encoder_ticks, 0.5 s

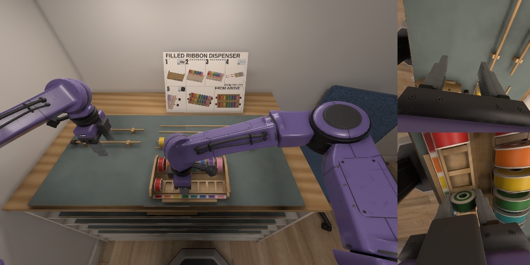R joints 103 11 74 107 -57 -87 28, 366 48 49, 0 0 -100, 100 0 0, 42. L joints 109 71 79 110 -44 -115 -13, 467 323 145, 0 0 -100, 100 0 0, 57. Torso joints 699. Base. Camera 129 0 593, 66 0 -75, 0 -100 0
3216,2176,2885,3271,1405,1058,2372,42,3284,2853,2942,3299,1545,745,1898,57,699,0,0,2048

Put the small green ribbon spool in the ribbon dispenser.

3217,2175,2885,3270,1406,1058,2371,54,3284,2853,2942,3299,1546,745,1898,57,699,0,0,2048
